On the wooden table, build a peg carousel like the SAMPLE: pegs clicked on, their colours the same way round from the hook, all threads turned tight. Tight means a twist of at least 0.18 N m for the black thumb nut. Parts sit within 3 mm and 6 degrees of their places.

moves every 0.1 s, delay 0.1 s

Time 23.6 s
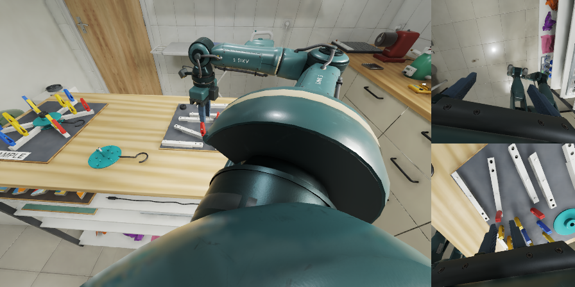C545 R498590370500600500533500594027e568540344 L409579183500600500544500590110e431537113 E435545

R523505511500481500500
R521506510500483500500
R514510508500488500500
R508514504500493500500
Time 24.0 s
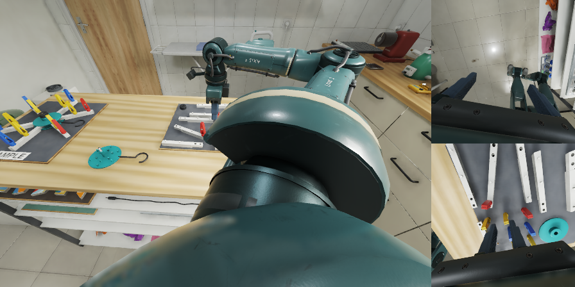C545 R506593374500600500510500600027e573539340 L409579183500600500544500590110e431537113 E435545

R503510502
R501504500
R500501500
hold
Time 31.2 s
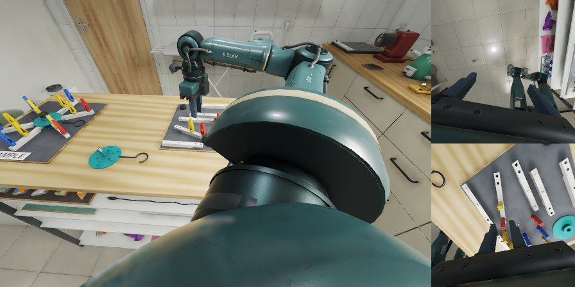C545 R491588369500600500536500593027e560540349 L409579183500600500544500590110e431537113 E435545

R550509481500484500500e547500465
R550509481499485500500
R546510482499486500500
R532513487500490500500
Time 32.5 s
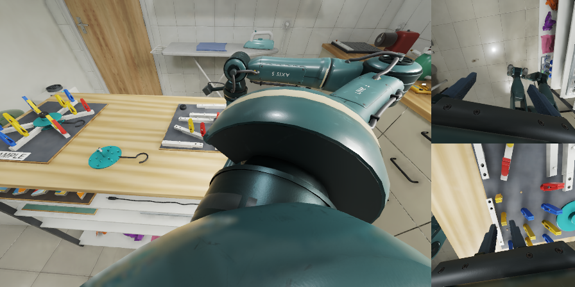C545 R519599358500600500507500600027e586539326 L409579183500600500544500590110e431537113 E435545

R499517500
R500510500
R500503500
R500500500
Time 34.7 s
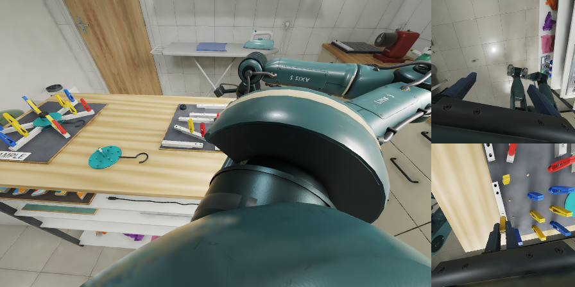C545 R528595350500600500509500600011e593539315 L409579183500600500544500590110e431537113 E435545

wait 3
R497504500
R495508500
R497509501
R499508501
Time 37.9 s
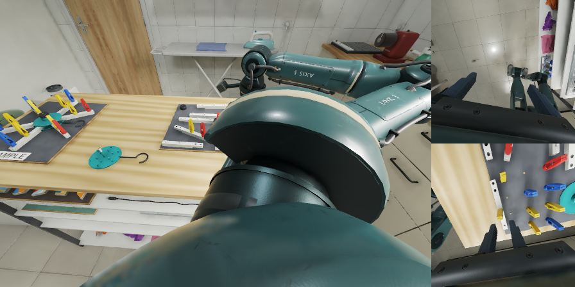C545 R531590352500600500509500600027e594539312 L409579183500600500544500590110e431537113 E435545

R534519509500499500500
R518519505
R507513503
hold
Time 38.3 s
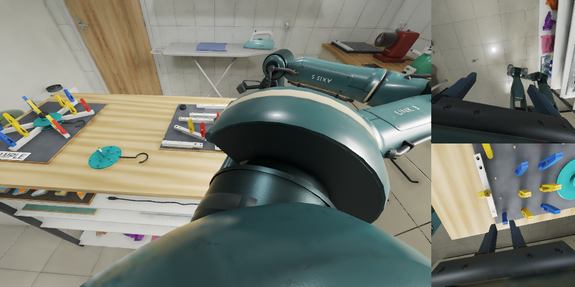C545 R545595356500600500508500600027e598539303 L409579183500600500544500590110e431537113 E435545

R501501500
hold
hold
hold
R500508501
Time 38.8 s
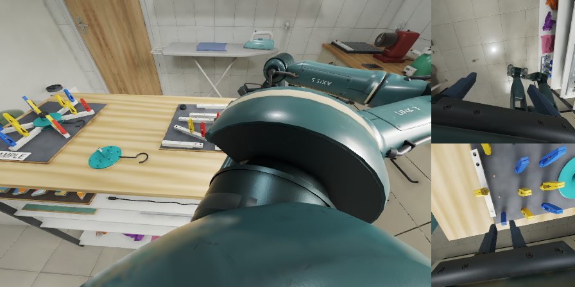C545 R546597356500600500508500600027e598539302 L409579183500600500544500590110e431537113 E435545

R500516501e500507502
R500519501
R500517501
R500510500
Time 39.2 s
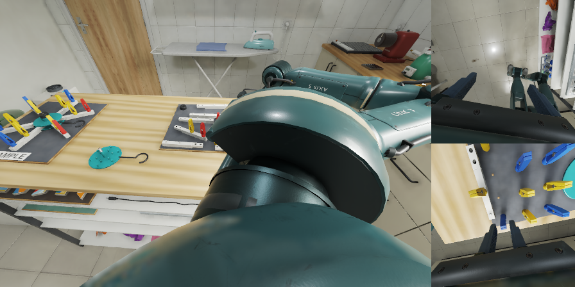C545 R546603356500600500508500600027e598542303 L409579183500600500544500590110e431537112 E435545

R500504499
hold
R500500500500499500473
hold
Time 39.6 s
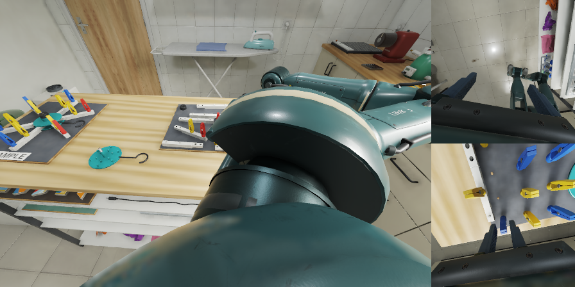C545 R546605356500600500508500600027e598542303 L409579183500600500544500590110e431537113 E435545

R500500500500500500500
hold
hold
hold
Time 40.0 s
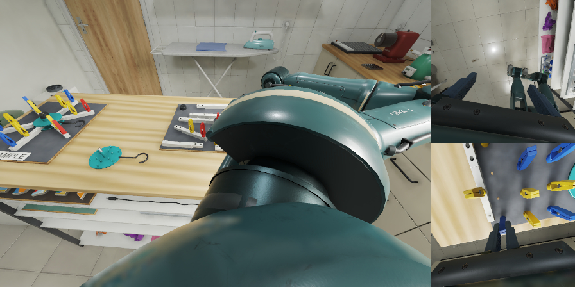C545 R546605356500600500508500600011e598542303 L409579183500600500544500590110e431537113 E435545

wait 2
R500490500
R499479499
R494473491e501496496
R490474483e501498495
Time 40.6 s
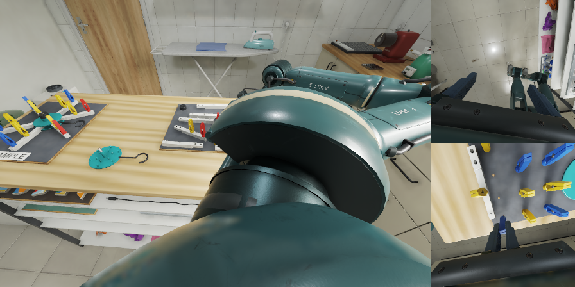C545 R545598355500600500507500600011e598540302 L409579183500600500544500590110e431537113 E435545

R490487484
R493501490500501500500
R497506495
R499503498
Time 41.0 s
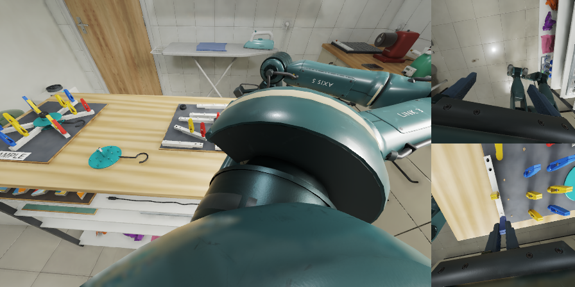C545 R542595350500600500508500600011e598540301 L409579183500600500544500590110e431537113 E435545

hold
hold
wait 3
R497504499500501500500
R495508499
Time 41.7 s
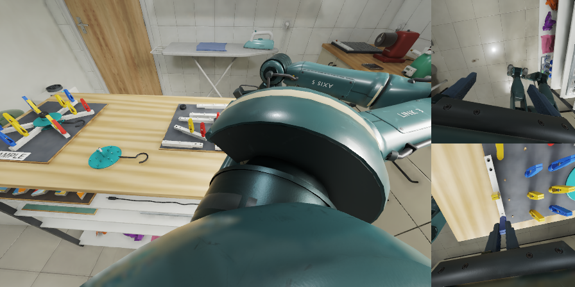C545 R541595350500600500508500600011e598540301 L409579183500600500544500590110e431537113 E435545

R497509499500501500500
R499508500
R500509500
R500510500
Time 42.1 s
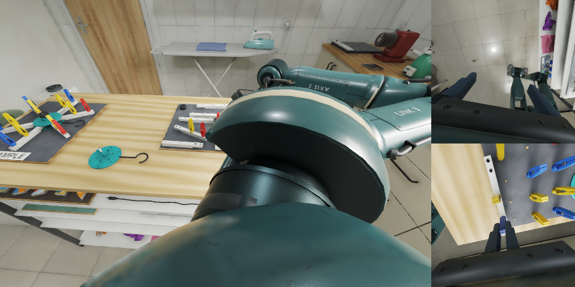C545 R540599349500600500510500600011e598540302 L409579183500600500544500590110e431537113 E435545

R500512500
R500515500e500505501
R500517500e500506501
R500516500
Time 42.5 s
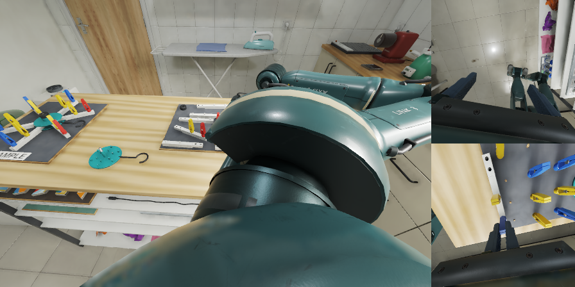C545 R540601350500600501510499600011e598540303 L409579184500600500544500590110e431537113 E435545

R500517500
R500515500
R500508500
R501501500
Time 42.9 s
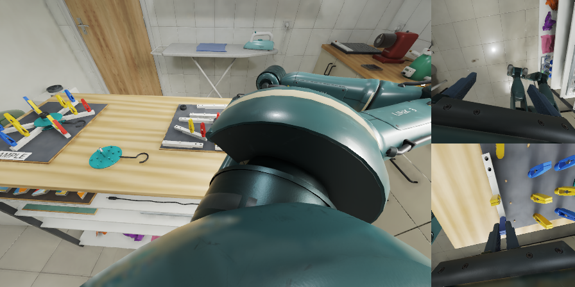C545 R540602350500600501510499600012e598541303 L409580184500600500544500590110e431537113 E435545

R500500500
hold
hold
hold
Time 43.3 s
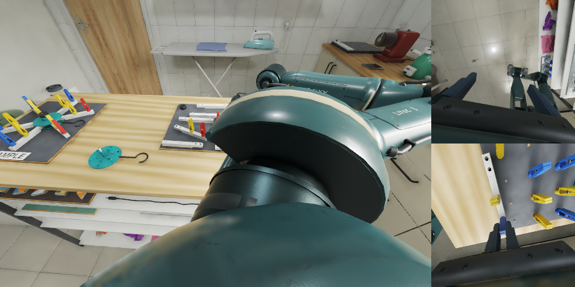C545 R540601349500600500510500600012e598540302 L409579183500600500544500590110e431537113 E435545

R500500500499500500513
hold
hold
hold
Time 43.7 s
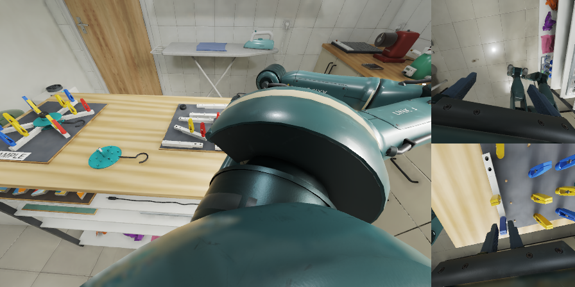C545 R540601349500600500510500600025e598540302 L409579183500600500544500590110e431537113 E435545

R500499500
R500491500
R501481500e501500497
R502471503e500498500 Le501499500
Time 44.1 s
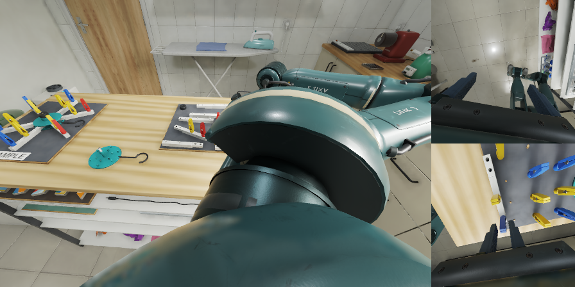C545 R540599349500600500510500600025e598540302 L409579183500600500544500590110e431537113 E435545

R503467509e498497505
R507481525500499500500
R511501539
R513511544500499499500
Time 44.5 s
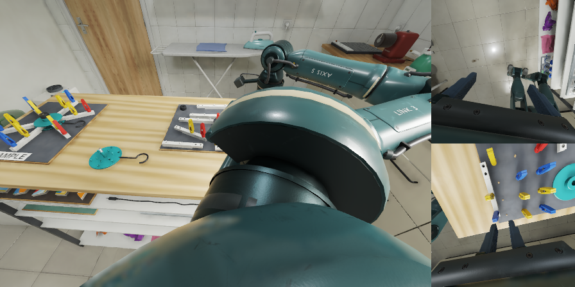C545 R543590357500600500509500600025e597539304 L409580183500600500544500590110e431537113 E435545

R511513539e492502520
R508515526501499500500e495505512
R504516513e498504505 L500500500
R501511504e499501502
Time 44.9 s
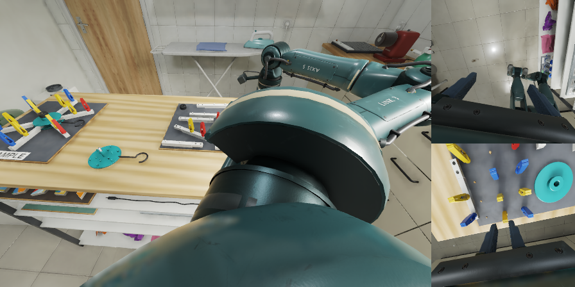C545 R547595370500600500508500600025e594539312 L410579183500600500544500590110e431537112 E435545

Re499502502
R500501500
hold
hold
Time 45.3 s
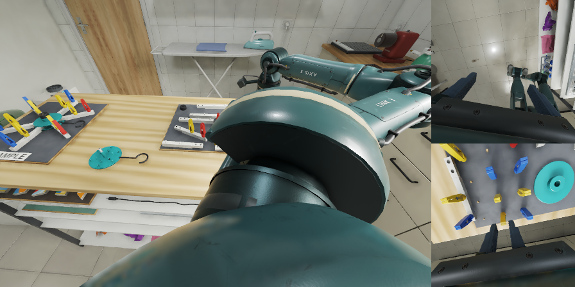C545 R547597371500600500508500600025e594541313 L409579183500600500544500590110e431537113 E435545

hold
R500508500
R500516501500499500500
R499519501
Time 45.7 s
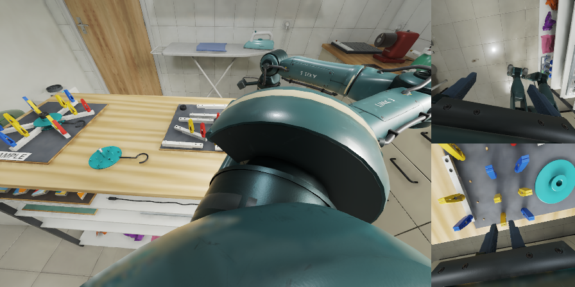C545 R547600371500600500508500600025e594541313 L409579183500600500544500590110e431537113 E435545

R499516500
R500510500
hold
hold
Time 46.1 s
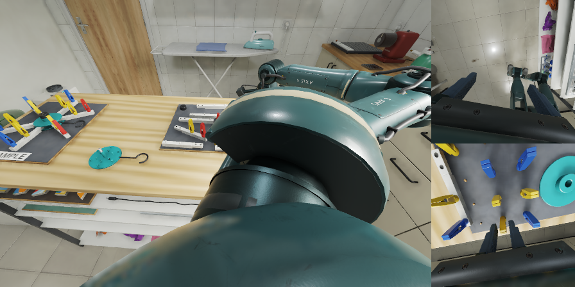C545 R547605371500600500507500600025e594541314 L409579183500600500544500590110e431537113 E435545

R500500500500500500476
hold
hold
hold
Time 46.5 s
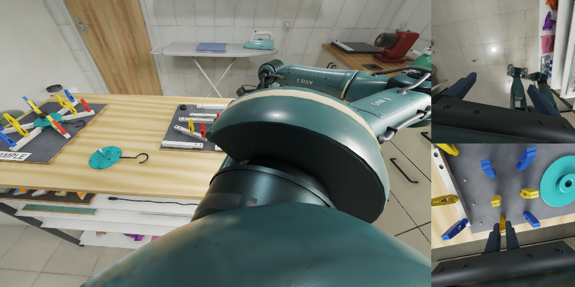C545 R547605371500600500507500600012e594541314 L409579183500600500544500590110e431537113 E435545

hold
hold
R500489500
R500477500e500499499
R500465500e500498498
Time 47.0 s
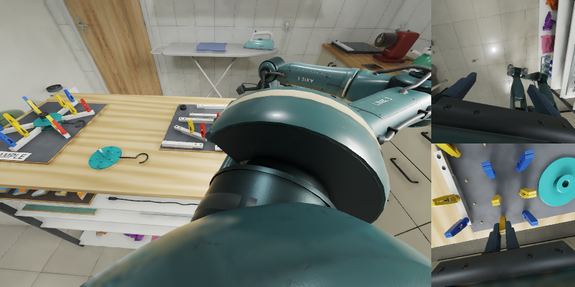C545 R547601371500600500507500600011e594541313 L409579183500600500544500590110e431537112 E435545

R498458503e498495503
R489462514e491492517
R479472526e482495532
R471488536e475497540
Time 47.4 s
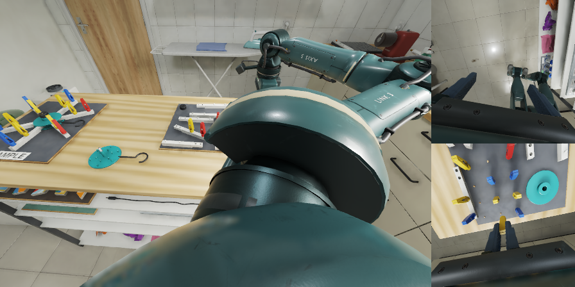C545 R542584377500600500507500600011e590538320 L410579183500600500544500590110e431537113 E435545

R468501541e469500543
R467507543e466503541
R467508543501499500500
R467508543
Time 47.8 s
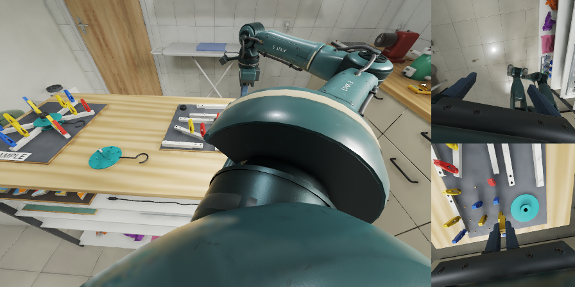C545 R529587395500600499506501600011e576539337 L409579183500600500544500590110e431537112 E435545

R467507543
R467507543
R467507543501499500500
R468507543
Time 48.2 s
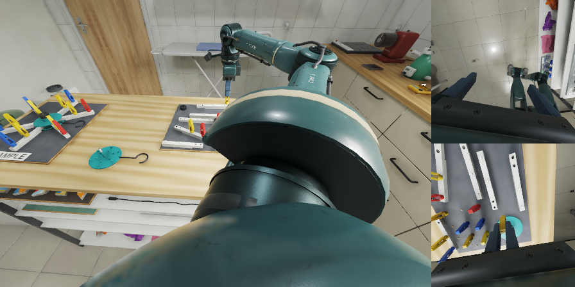C545 R517589410500600499506501600011e562540348 L409579183500600500544500590110e431537112 E435545

R472508539
R480511527
R490514514
R498511506
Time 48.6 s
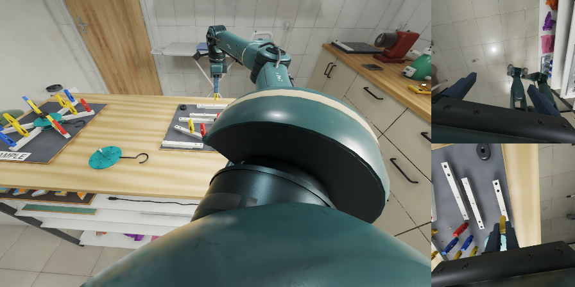C545 R506593424500600499505501600011e540543356 L410580183500600500544500590110e431537112 E435545

R500505502
hold
hold
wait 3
R496504499500498500500
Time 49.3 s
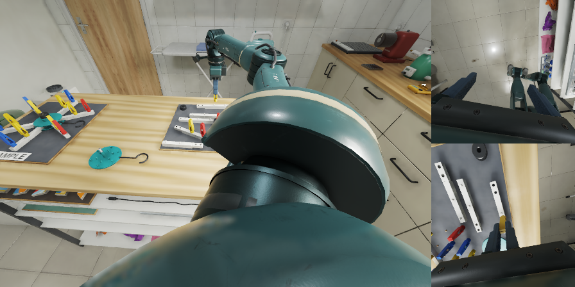C545 R506595425500600500505500600011e537543357 L409579183500600500544500590110e431537112 E435545

R493507497500496500500
R495509498
R499508499
R500509500
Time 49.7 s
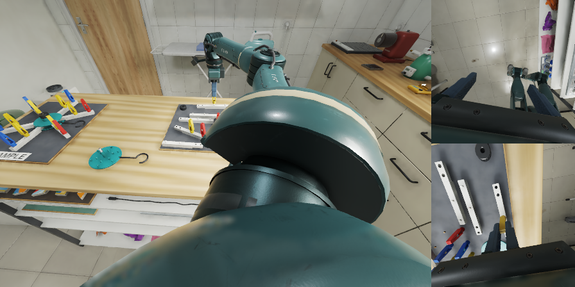C545 R504598424500600500502500600011e537544357 L409579183500600500544500590110e431537113 E435545

R500510500
R500512500
R499515500
R499518501
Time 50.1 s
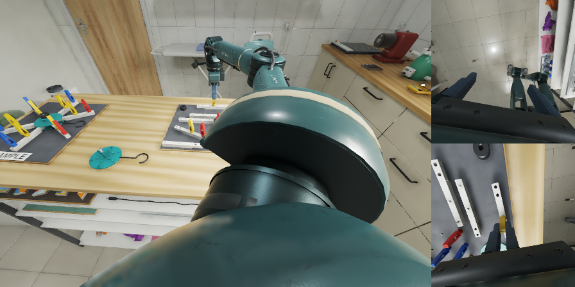C545 R504601425499600501502499600011e537545357 L409580184500600500544500590110e431537113 E435545

R499519501
R499520501
R500518501
R500510501
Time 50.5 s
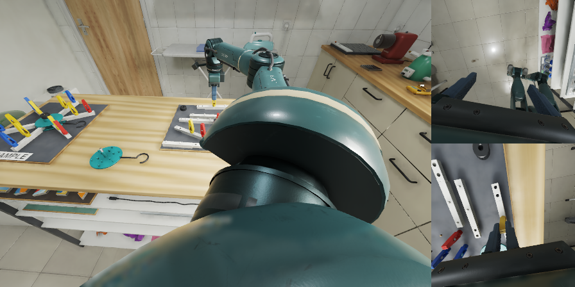C545 R504602425499600501502499600012e537545358 L409580184500600501544500590110e431537114 E435545

R500503501
R500501501
hold
hold
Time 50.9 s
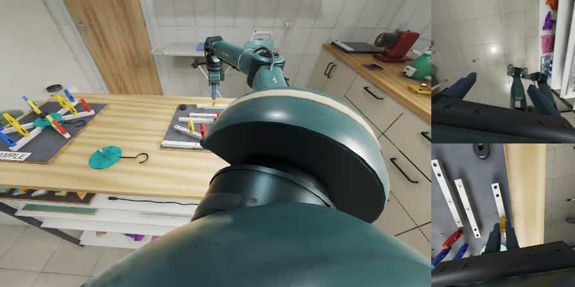C545 R504601424499600500502500600011e537545357 L409579183500600500544500590110e431537113 E435545

hold
R500501500500500499513
hold
hold
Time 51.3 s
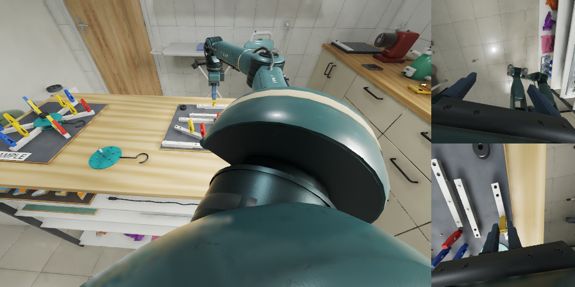C545 R504601424500600500502500600024e537545357 L409579183500600500544500590110e431537112 E435545

hold
R500498500
R500490500
R500480500
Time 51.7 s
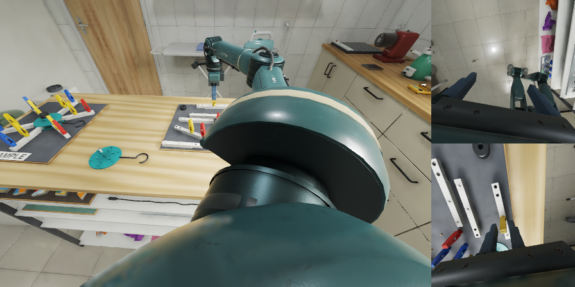C545 R504601424500600500502500600024e537545357 L409579183500600500544500590110e431537112 E435545

R504469497500500500503
R510465492
R522478482500501500500
R533495472
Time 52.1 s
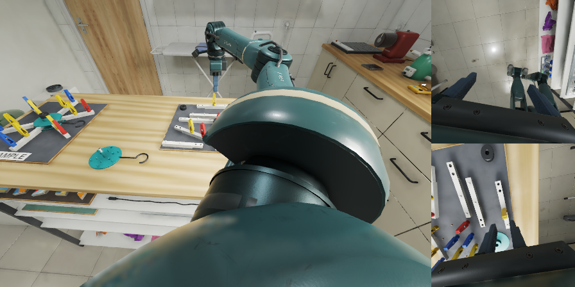C545 R507588422500600500502500600027e540542356 L409579183500600500544500590110e431537113 E435545

R539504467500501500500
R539506466499501500500e553497476
R540507465499502500500
R540508466
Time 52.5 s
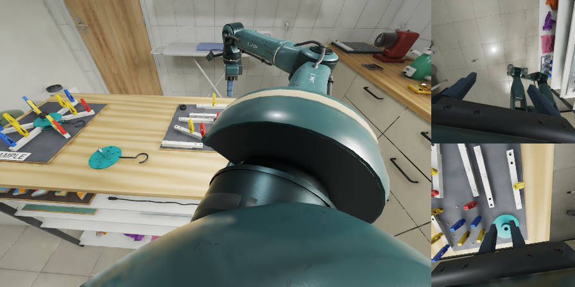C545 R523589408501600501503499600027e562540348 L410579183500600500544500590110e431537113 E435545

R540508466
R539507467499501501500e536497467
R538506468499502501500e533500465
R534507471
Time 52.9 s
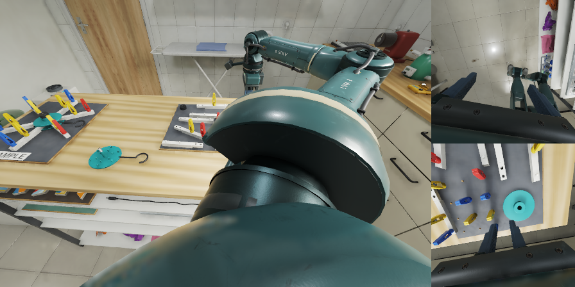C545 R541592392500600501506499600027e583538330 L409579183500600500544500590110e431537113 E435545

R523511480
R511514490
R504511497
hold
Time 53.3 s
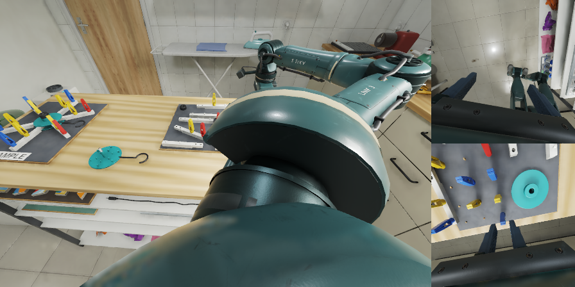C545 R548596386500600500506500600027e588538323 L409579183500600500544500590110e431537113 E435545

R501501500
hold
hold
hold
R500508499500501500500
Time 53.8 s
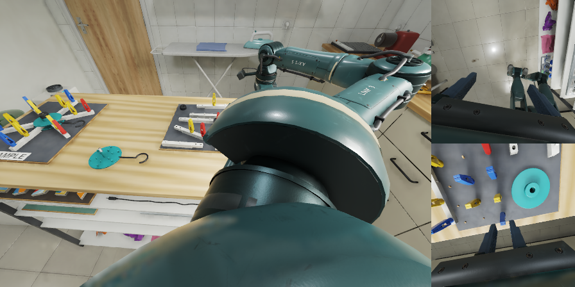C545 R548597386500600500506500600027e588538323 L409579183500600500544500590110e431537113 E435545

R500516499500502500500
R500519500
R499516500e499506502
R499510500e500504500
